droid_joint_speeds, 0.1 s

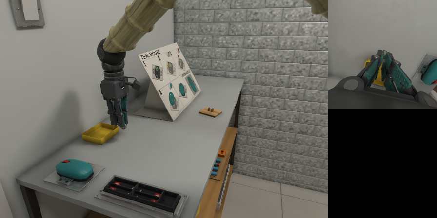R joints 131 1 -29 83 26 -55 -19, 819 -476 838, -1 0 -100, 30 95 0, 8. Torso joints 454. Camera 591 237 1178, 9 -92 -38, -100 -9 -2

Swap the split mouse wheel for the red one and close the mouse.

[-0.29, 0.12, 0.00, -0.68, -0.06, -0.33, 0.18, 0.95, 0.000]
